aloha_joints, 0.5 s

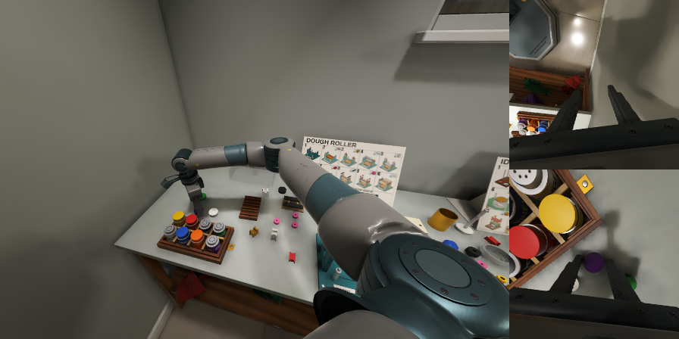R joints 81 26 -91 80 -97 83 -30, 686 -146 17, 0 0 -100, 100 -9 0, 54. L joints 72 82 -43 131 102 -99 20, 436 407 269, 23 -13 -96, 50 87 0, 58. Torso joints 669. Base. Head -36 36. Camera 126 -50 609, 65 -48 -59, -59 -81 0
[1.251, 1.425, -0.756, 2.284, 1.772, -1.724, 0.350, 0.45, 1.413, 0.462, -1.595, 1.405, -1.692, 1.452, -0.526, 0.42, 0.669, 0.000, 0.000, 0.000, -0.627, 0.627]

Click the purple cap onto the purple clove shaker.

[1.251, 1.425, -0.756, 2.284, 1.772, -1.724, 0.350, 0.45, 1.408, 0.461, -1.597, 1.403, -1.696, 1.448, -0.526, 0.11, 0.669, 0.000, 0.000, 0.000, -0.624, 0.627]
